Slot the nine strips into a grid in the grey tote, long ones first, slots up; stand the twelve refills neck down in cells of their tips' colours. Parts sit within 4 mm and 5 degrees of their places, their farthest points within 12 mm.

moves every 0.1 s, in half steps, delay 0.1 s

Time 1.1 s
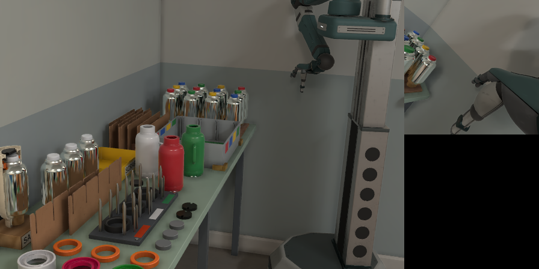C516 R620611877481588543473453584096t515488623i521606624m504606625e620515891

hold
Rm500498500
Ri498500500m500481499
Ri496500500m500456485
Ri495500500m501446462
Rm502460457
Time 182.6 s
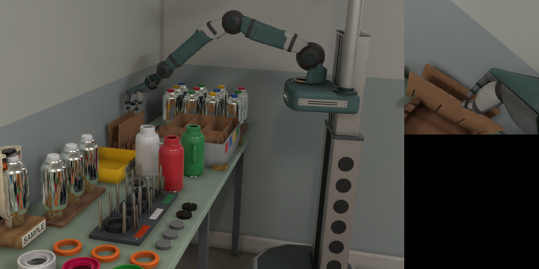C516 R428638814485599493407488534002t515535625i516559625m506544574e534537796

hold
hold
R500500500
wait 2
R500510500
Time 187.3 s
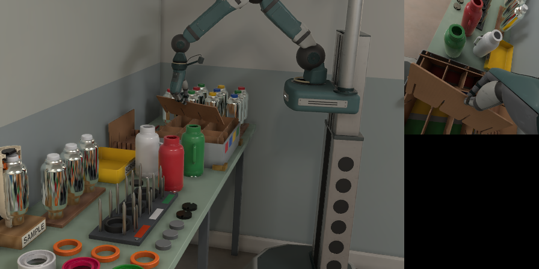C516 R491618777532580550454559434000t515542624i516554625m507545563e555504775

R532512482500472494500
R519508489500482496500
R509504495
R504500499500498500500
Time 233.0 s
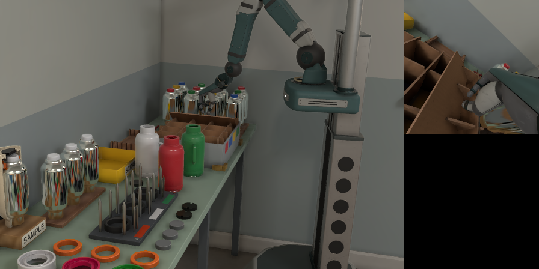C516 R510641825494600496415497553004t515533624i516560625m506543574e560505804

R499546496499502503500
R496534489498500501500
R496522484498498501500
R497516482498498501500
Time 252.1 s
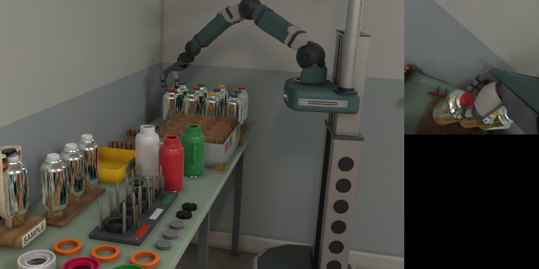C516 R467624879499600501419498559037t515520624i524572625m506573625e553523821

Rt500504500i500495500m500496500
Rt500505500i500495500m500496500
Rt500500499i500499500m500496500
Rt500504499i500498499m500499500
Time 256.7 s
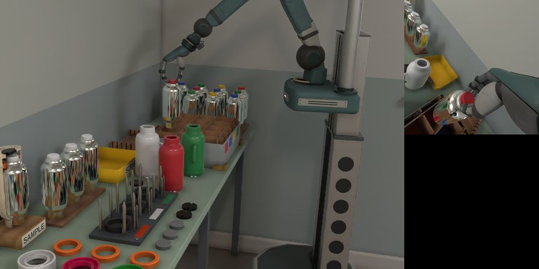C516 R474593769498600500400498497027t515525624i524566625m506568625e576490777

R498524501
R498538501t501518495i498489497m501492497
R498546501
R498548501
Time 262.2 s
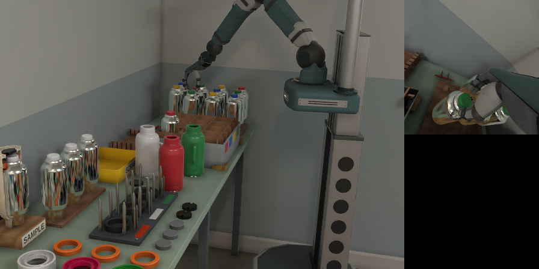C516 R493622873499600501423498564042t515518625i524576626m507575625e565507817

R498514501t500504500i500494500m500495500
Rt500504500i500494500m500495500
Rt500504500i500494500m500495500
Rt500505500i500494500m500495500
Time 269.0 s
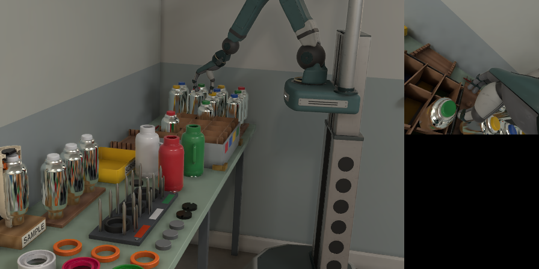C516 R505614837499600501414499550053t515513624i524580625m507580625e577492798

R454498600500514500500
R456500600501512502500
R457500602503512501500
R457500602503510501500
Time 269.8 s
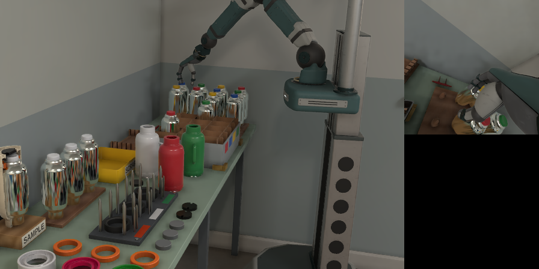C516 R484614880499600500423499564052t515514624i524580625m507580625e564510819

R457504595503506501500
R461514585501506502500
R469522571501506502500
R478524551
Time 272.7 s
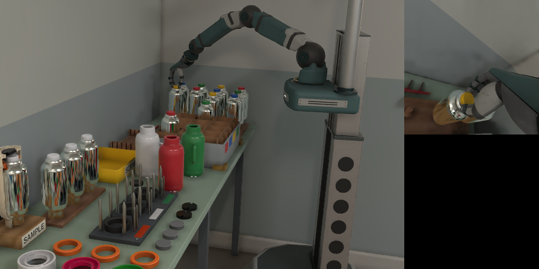C516 R473624903499600501427499568027t515525624i524566625m506567625e555533831

R500498500
R500488500
R500474500
R500456500
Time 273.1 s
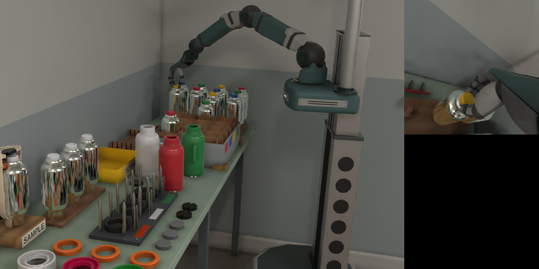C516 R473622903499600501427499568027t515525624i524566625m507567625e556531831

R499440498
R500424496
R501410491
R505408473500498500500
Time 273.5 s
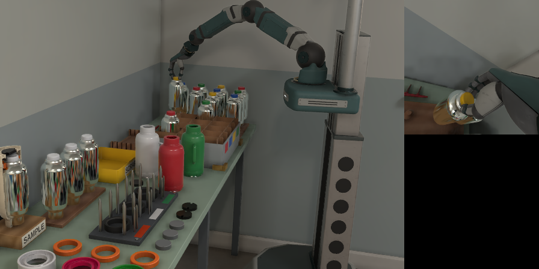C516 R473608902499600501427499568027t515525624i524566625m507567625e558523828

R506416453500494500500
R508436431500492500500
R510458413500490500500
R511478404500490500500
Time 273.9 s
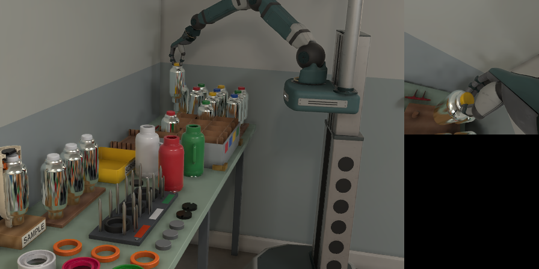C516 R475592890499600501424498565027t515525624i524566625m507567625e564509818

R511490400499488498500
R511498398499488498500
R509500398497488499500
R511500398499486498500
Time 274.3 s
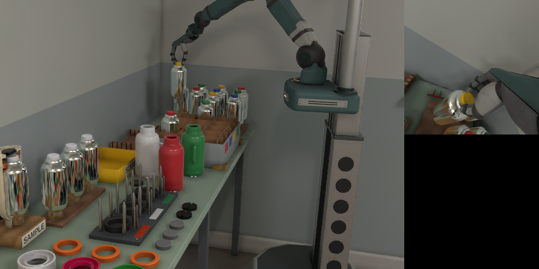C516 R478590869498600501418498558027t515525624i524566625m507567625e570499807

R510500396500486500500
R510500396500486500500
R511500398499484498500
R509500398499484498500
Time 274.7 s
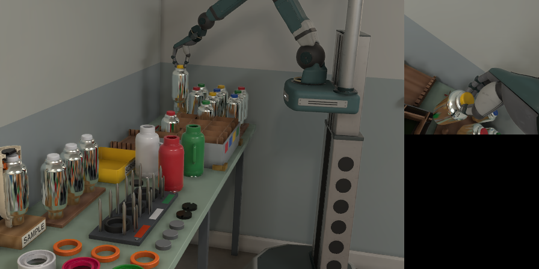C516 R481590847498600501412498548027t515525624i524566625m507567625e575492798

R509500398497484499500
R510502400498484501500
R508504403500484500500
R508506414499484498500
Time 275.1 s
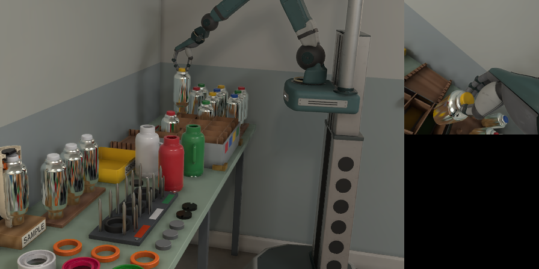C516 R483591825498600501407498537027t515525624i524566625m507567625e580489790

R506506425499486498500
R503508445500490500500
R502508465498494501500
R502506482
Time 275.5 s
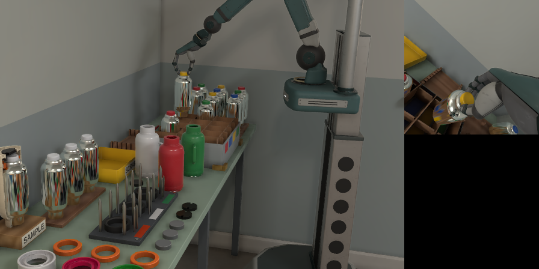C516 R485592812498600501404498528027t515525624i524566625m507567625e582487787

R499502492
hold
hold
hold
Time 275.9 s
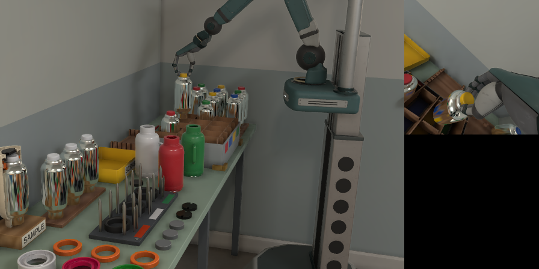C516 R485593810498600500404498528027t515525624i524566625m507567625e582487787

hold
hold
R501512502
R501524502
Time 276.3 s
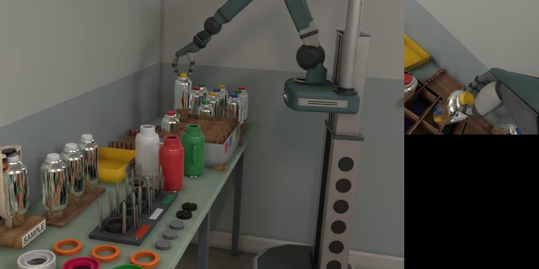C516 R485593810498600500404498528027t515525624i524566625m507567625e581488787

R498536501
R498546501
R498548501
R500546500
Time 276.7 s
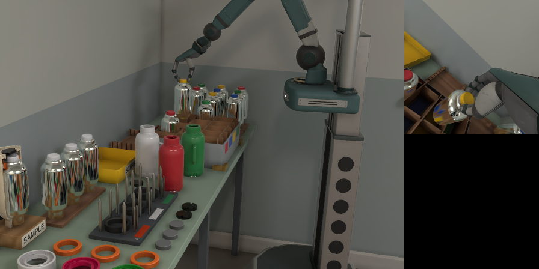C516 R484602810499600500404499528027t515525624i524566625m507567625e575491788

R500544500
R500544500
R501552502
R501558502
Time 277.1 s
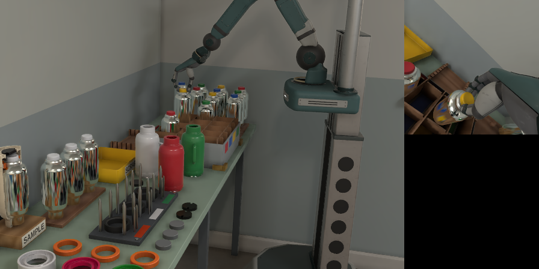C516 R484612810499600500404499528027t515525624i524566625m507567625e568495790

R501556502
R500548500
R500534500
R500522500
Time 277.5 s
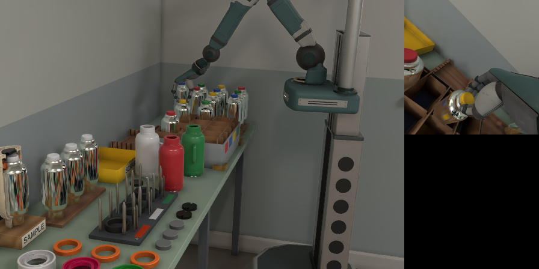C516 R484624810499600500404499528027t515525624i524566625m507567625e562500792

R501512502
hold
hold
hold
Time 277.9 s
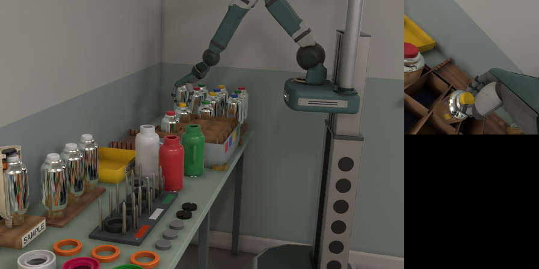C516 R484626811498600500404498528027t515525624i524566625m507567625e561500793

R502502499t501509498i499495499m500496499
R502500499t501500500i500500501m500499500
R500498500t500498500i500502500m500502500
R500494500t500496500i500504500m500504500
R500486500t500491500i500512499m500511500
R501474502500500500500t500490500i500513500m500512500
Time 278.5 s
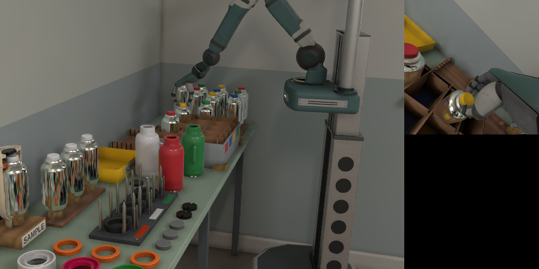C516 R484625811499600500404498528034t515521624i524570626m507571625e562499792

R503456514500502500500t500493500i500509500m500508500
R505444530500506500500i500503500
R511458562500514500500
R517482592500520500500
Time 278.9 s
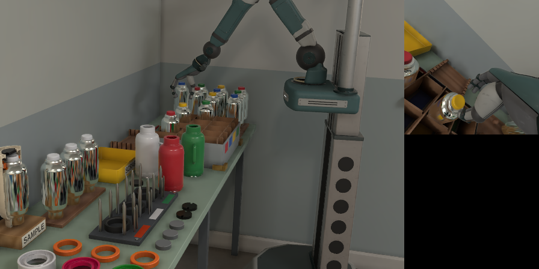C516 R485615815498600501405498531053t515513624i524580626m507581625e568495793

R519494608500522500500t500501500
R521498612500522500500
R521500612500522500500
R521500612502520499500
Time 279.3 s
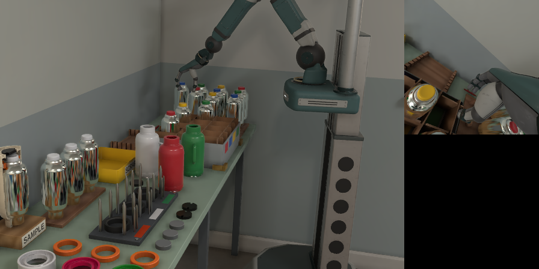C516 R489614838498600500412498547052t515513624i524580626m507581625e569497801

R521500614502520499500
R523500613500520500500
R523500611500520500500
R523500611500518500500
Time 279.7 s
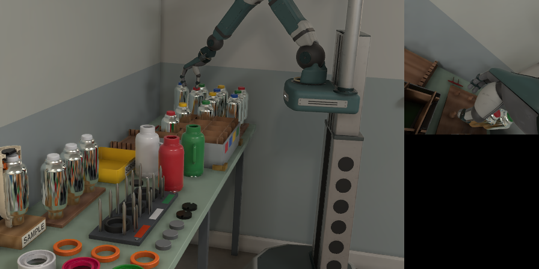C516 R493614862499600501420499560052t515514624i524580626m507581625e569501811

R523500611502518499500
R523502607502516499500
R521512595503514501500
R516520582501512502500
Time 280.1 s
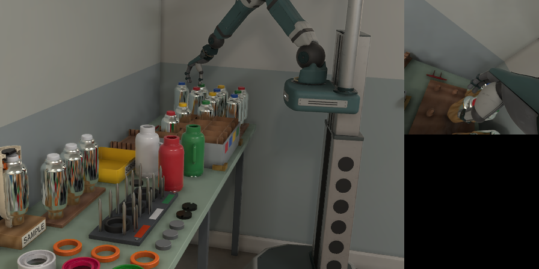C516 R497614885499600501428499570052t515514624i524580626m507581625e569507821

R511524558500508500500
R509522535500504500500
R506512515
hold
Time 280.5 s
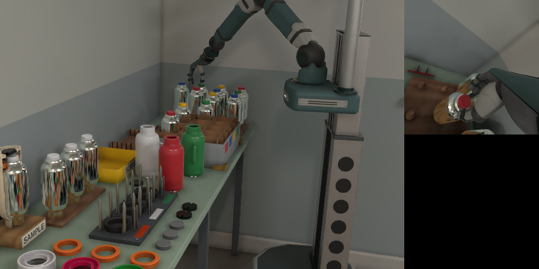C516 R499619896500600501432499574052t515514624i524580626m507581625e568512826

hold
hold
R501500502
hold
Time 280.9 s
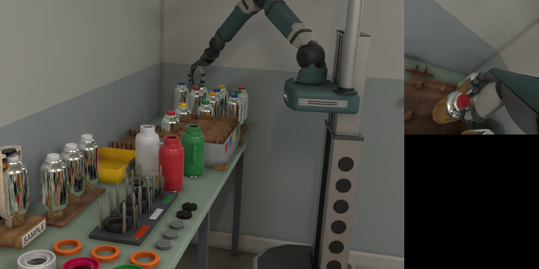C516 R499619896499600501432499574052t515514624i524580626m507581625e568512826

R500500500500500500500
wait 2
R500508500t500505500i500495500m499495500
R499518503
R497522503501502502500t500505500i500495500m500495500
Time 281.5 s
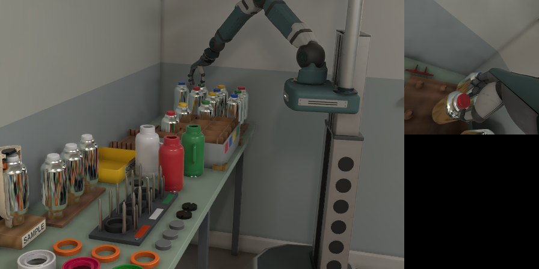C516 R499621896499600501432499574047t515516624i524578626m506578625e568513827

R497520503t500504500i500494500m500495500
R498512501t500504500i500494500m500495500
Rt500504500i500494500m500495500
Rt500504500i500494500m500495500
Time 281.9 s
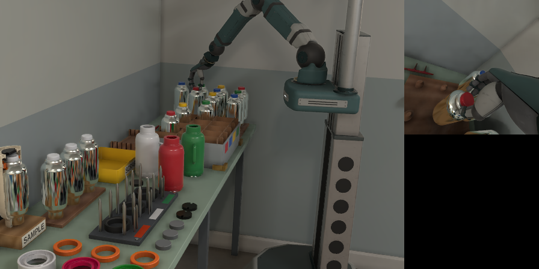C516 R499624897498600501433498574035t515521624i524571626m506572625e567515828

Rt500504500i500494500m500495500
Rt500501500i499494500m500495500
Rt500503499i499498499m500499499
Rt501511497i499496498m500497498
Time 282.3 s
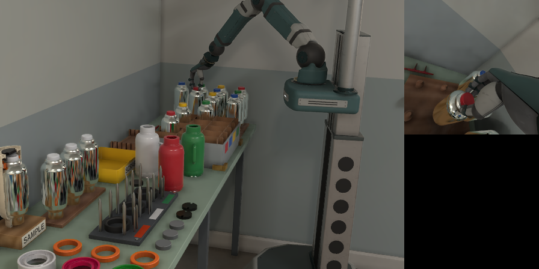C516 R499624897498600501433498574030t515522625i524565626m506567626e567515828

Rt501519495i499493497m500494497
Rt501519495i499491497m500492497
hold
hold
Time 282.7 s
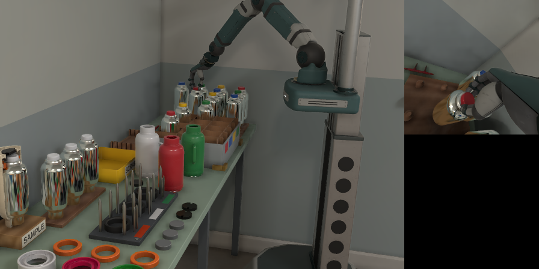C516 R499624897499600501433498574027t515524624i524566625m507567625e567515828

R500486500
R500468500
R502450499
R500434500
